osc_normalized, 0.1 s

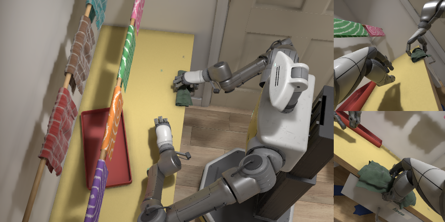R 457 -256 765, 32 7 -94, 92 20 33, 53, tips 13 16 134, 25 85 136, 7 85 136, -11 85 131. L 491 -16 818, 31 -59 -74, -35 66 -67, 16, tips 16 -35 134, 25 -67 136, 6 -67 135, -11 -67 131. Base. Camera 265 745 2441, 13 -46 -88, -96 -27 0

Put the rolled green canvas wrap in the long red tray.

[-0.010, -0.004, -0.004, 0.007, -0.034, 0.000, 0.20, 0.003, 0.039, -0.006, 0.000, -0.023, -0.003, 0.000, -0.013, -0.003, 0.000, -0.014, 0.000, 0.000, 0.000, 0.000, 0.000, 0.000, 0.000, 0.69, 0.000, 0.000, 0.000, 0.000, 0.000, 0.000, 0.000, 0.000, 0.000, 0.000, 0.000, 0.000, 0.000, 0.000, 0.000]
